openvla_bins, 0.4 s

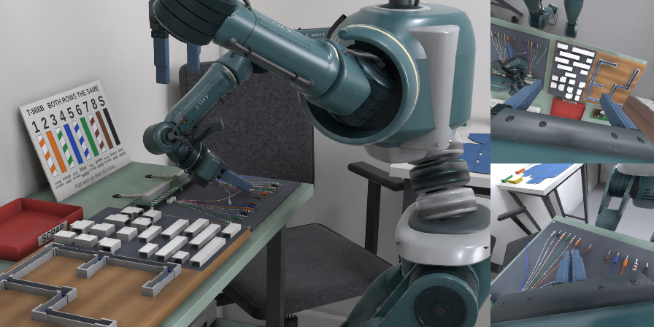R -3 44 1715, 78 45 42, 32 28 -90, 4. L -110 -155 1353, 0 96 29, -35 27 -90, 110. Base. Camera 1376, 1 -96 -29

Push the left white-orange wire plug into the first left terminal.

125 123 96 110 104 174 0 128 128 128 128 128 128 255 128 128 128
